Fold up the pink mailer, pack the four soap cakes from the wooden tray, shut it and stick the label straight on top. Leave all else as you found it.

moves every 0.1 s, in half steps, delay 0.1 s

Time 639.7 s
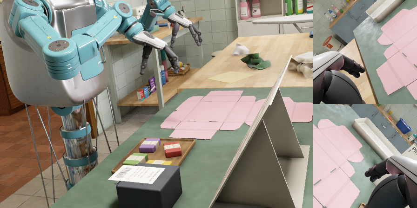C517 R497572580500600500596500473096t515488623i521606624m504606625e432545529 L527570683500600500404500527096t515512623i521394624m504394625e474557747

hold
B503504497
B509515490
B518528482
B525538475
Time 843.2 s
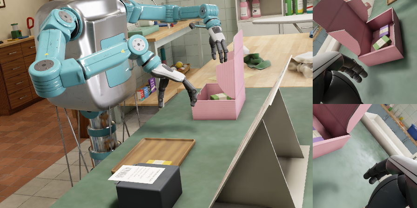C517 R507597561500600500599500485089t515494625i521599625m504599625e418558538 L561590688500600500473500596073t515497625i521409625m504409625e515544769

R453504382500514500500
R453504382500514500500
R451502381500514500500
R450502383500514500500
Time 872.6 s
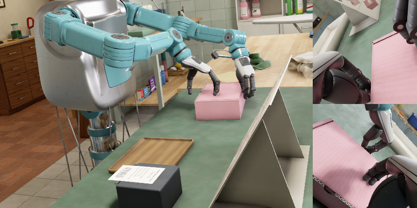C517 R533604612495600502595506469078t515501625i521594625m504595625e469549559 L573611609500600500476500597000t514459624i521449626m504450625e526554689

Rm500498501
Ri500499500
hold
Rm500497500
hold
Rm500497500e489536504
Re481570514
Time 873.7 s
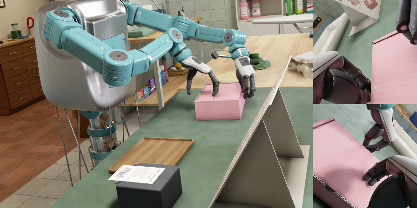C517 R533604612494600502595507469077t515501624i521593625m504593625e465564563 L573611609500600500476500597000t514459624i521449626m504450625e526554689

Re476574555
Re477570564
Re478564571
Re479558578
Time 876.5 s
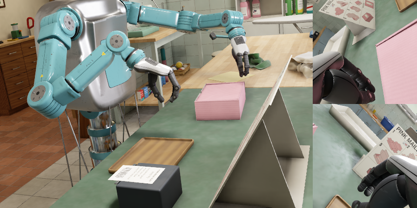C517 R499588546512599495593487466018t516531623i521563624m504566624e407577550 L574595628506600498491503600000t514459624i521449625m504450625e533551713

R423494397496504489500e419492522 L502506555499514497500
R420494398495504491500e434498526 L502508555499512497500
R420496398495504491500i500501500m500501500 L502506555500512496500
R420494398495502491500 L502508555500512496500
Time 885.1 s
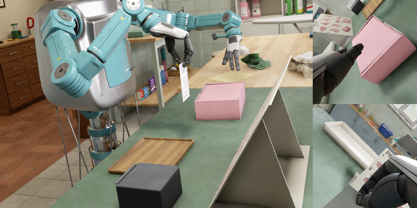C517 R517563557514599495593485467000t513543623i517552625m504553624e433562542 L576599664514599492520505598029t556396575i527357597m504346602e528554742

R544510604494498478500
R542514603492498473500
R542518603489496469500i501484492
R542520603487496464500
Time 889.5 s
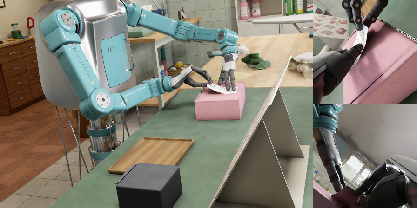C517 R541599623585546475544411487000t515540624i522553625m504554624e440596583 L567613640514599490520507598030t556396574i527356597m505345601e528562727

R503490499t500499500i500503500m500504500 L494482504m499503503
R501490498t500491500i500509500m500509501 L484478506m500502502e505482518
R500492500t500488500i500510500 L469486511i500500499m500501500
R499494502t500488499 L467502510m500497496
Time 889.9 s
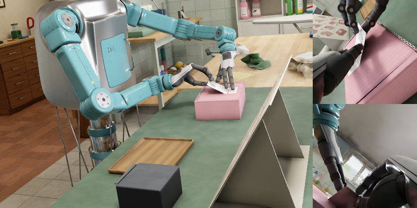C517 R542597623585546475544411487010t515535624i522559625m504560625e441596583 L564610641514599491520506598027t556396574i527357598m504351607e529561729

Rt500491499 L482520505i500499499
Ri499501500m500501500 L497522501
Rt500498500 L500518500i500501501m501497496
R496500500t500501500 L500514500i500501501m501497496
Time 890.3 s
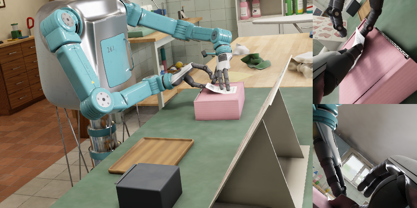C517 R542597623585546475544411487026t515523624i521565625m504564625e441596583 L561612642514599490520507598029t556396574i527356596m504348604e528562732

R493498501t500503500 L500512500
R486496503t500504500 L499512502i500501502m501498496
R478494506t501505500 Li500502503m501498497
R470490509t501506500 Lm500499497
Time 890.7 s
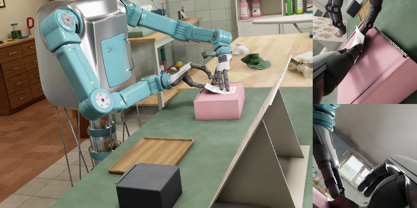C517 R540596624585546475544411487025t515524624i521565625m504564625e440596583 L561613642514598489520508598031t556396574i527354594m505346602e528562732

R465488511t501506500 Li500504504m499499497
R467490510t500505500 Lm499500498
Rt500504500 L502506501m499500497
R496498500t500501500 Li500502502
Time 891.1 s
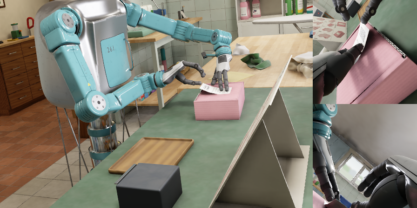C517 R533594626586545475544411487020t516530624i521565625m504564625e436597583 L561613642514599490520507598030t556396574i527357597m505345601e528562732

Rt500499500 Lm499499496
Li501503503m499501498
Lm499499499
Li500503504m500499501
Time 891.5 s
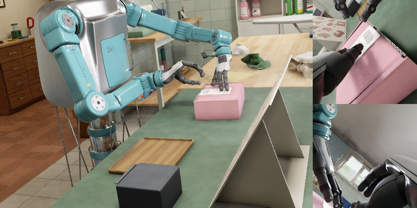C517 R533594626585546475544411487020t515529624i521565625m504564625e436597583 L561613642514599490520507598030t556396574i527356596m504345597e528562732

R502502501 Li500502503m500502505
R501502503 Li500503505
Lm500501502
Li500503504m500501502
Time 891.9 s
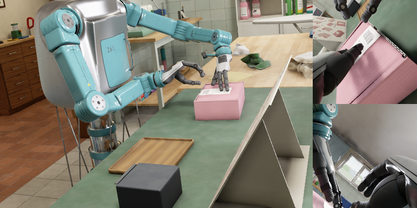C517 R533594626585546475544411487020t515529624i521565625m504564625e436597583 L561613642514599490520507598031t556396574i527356597m504345599e528562732

hold
Lm500503504
R499498493500500504500t500497500i500502500m500503500 L502504501i500503503m500503504
R485486463505496524500t500492500i500508500m500508500e488484453 L497490503i500502502
R472474429511488544500t500486500i500513500m500514500e478466414 L489476506i500502502
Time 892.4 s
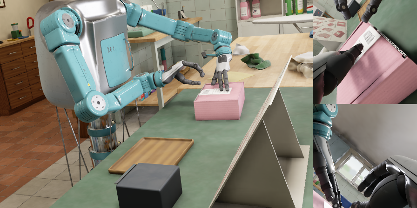C517 R533594625585546475545411487021t515529624i521565625m504565625e436597583 L561613642514599490520507598030t556396574i527357598m504345600e528562732

R473466410513482551500t500483500i500517500m500515500e481446392 L474478509i500502501m501502502
R486468407510480552500t500482500i500518500m500517500e495424387 L463492510i500499498m500500499
R500474404506478553500t500486500i500514500m500514500e505404387 L470510509i500498497
R511478400503476554500e507388394 L488520503
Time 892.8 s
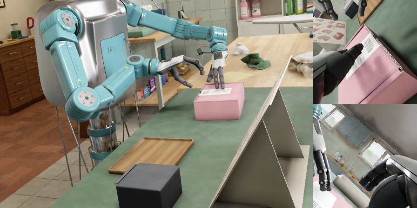C517 R528589609566574488573433488056t515511625i521583626m504582625e433586562 L556610644514599492520505598027t556396574i527359599m504348604e527561736

R516480398506476553500e506384411 L497522501m500499499
R518480397506476553500 L500514500
R517482411506480546500 L499504502m500501501
R509486449506488527500 L495486502m501501502
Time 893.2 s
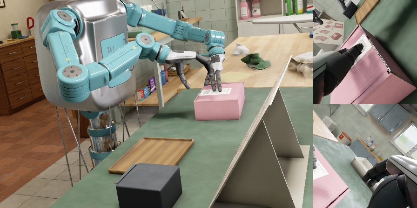C517 R530586588535594498594465502073t515503625i521591626m504591625e434563543 L554613644514599491520506598030t556396574i527357596m504346601e526562737

R502496486 L485476504
L470480509
L462498512
L474516509
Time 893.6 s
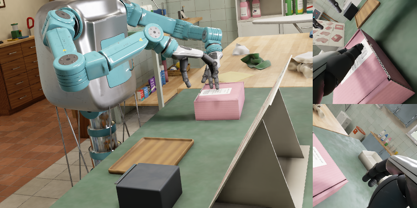C517 R531584581524597502597476506073t515503625i521591626m504591625e435557540 L551610645514599492520506598029t556396574i527357596m505347602e526561739

L490524502m500500499
L498520499
R500500500
L500504500m500501501
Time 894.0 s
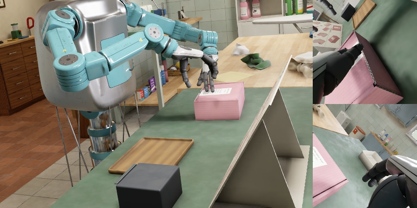C517 R531584581524597502597476506073t515503625i521591626m504591625e435557540 L548613646514599491520506598030t556396574i527357596m504346601e525563741

L502496501m500501502
L502470501
L508444512
L522438544
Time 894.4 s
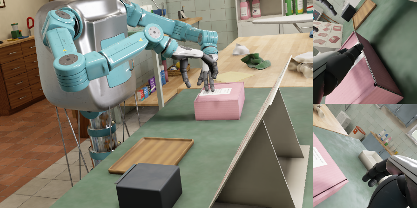C517 R531584581524597502597476506073t515503625i521591626m504591625e435557540 L548611646514599491520506598030t556396574i527357596m504346602e525562741

L535446574
L542452590
L545456593
L546458594e482460556
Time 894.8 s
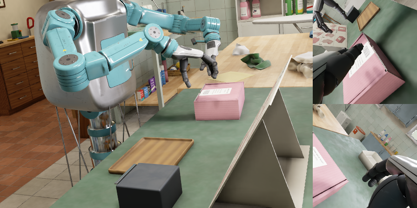C517 R531584581524597502597476506073t515503625i521591626m504591625e435557540 L554599660514599491520506598029t556396574i527357597m504347602e524555751

L540462583
L524476550
hold
hold
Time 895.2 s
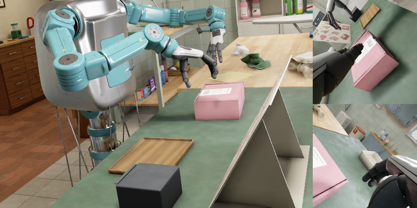C517 R531584581524597502597476506073t515503625i521591626m504591625e435557540 L562592676514599491520506598029t556396574i527357597m504347602e521549760

hold
hold
hold
L479520473
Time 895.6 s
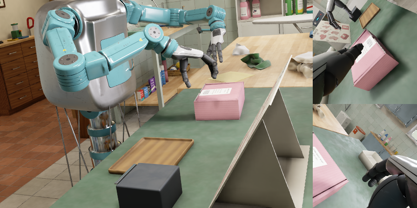C517 R531584581524597502597476506073t515503625i521591626m504591625e435557540 L562592676514599492520505598029t556396574i527357597m504347602e521549760

L458538445
L449546432
L451544433500498500500
L453544438
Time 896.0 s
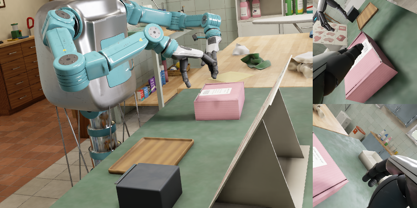C517 R531584581524597502597476506073t515503625i521591626m504591625e435557540 L554599665514599492520505598029t556396574i527357597m504347602e522553756

L458544445
L468544453
L478544464
L491536481
